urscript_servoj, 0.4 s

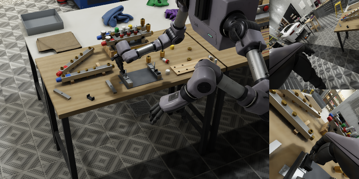R joints -10 24 91 -9 -90 87, 303 -517 65, -19 7 -98, 4 -100 -8, 0, tips 15 39 124, 21 54 126, 5 54 125, -12 43 56, -28 40 51. L joints 23 63 119 80 -86 -3, 480 400 458, 0 0 -100, -82 57 0, 96, tips 15 12 123, 26 -105 124, 5 -106 125, -16 -106 122, -40 -102 103. Torso joints 704. Base. Camera 984 1223 1335, -32 -72 -61, -91 41 -1
servoj([-0.1753, 0.4222, 1.5815, -0.1522, -1.5631, 1.5222]) # right
rq_move(255) # right
set_thumb([0.015, 0.039, 0.124]) # right
set_index([0.021, 0.054, 0.126]) # right
set_middle([0.005, 0.054, 0.125]) # right
set_ring([-0.012, 0.043, 0.056]) # right
set_little([-0.028, 0.040, 0.051]) # right
servoj([0.4012, 1.0936, 2.0747, 1.3989, -1.5039, -0.0590]) # left
rq_move(0) # left
set_thumb([0.015, 0.012, 0.123]) # left
set_index([0.026, -0.105, 0.124]) # left
set_middle([0.005, -0.106, 0.125]) # left
set_ring([-0.016, -0.106, 0.122]) # left
set_little([-0.040, -0.102, 0.103]) # left
set_torso([0.704])
set_base([0.000, 0.000, 0.0000])

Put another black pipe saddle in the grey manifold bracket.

servoj([-0.1729, 0.4132, 1.5534, -0.1704, -1.5243, 1.5271]) # right
set_thumb([0.017, 0.055, 0.118]) # right
set_index([0.020, 0.045, 0.122]) # right
set_middle([0.005, 0.046, 0.121]) # right
set_ring([-0.012, 0.044, 0.056]) # right
set_little([-0.027, 0.039, 0.051]) # right
set_base([0.000, 0.000, -0.0001])
